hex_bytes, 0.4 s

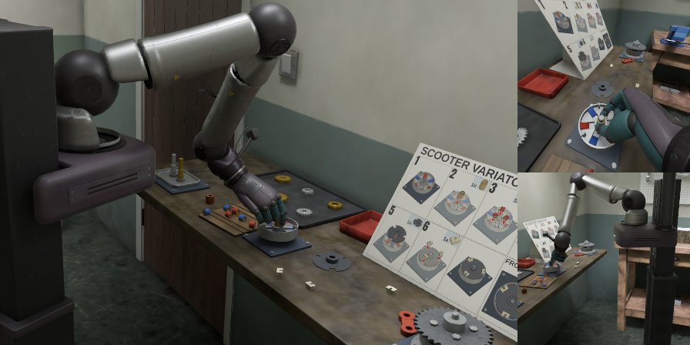R 81 561 1297, 41 85 33, 64 -1 -77, 5, tips 15 34 124, 15 62 125, 6 45 63, -10 43 56, -22 42 51. Base. Camera 624, 2 33 94, 100 -7 0

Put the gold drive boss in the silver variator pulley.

800800800800800800FFF7F27878297E886782B800800800800800800800800800800800800
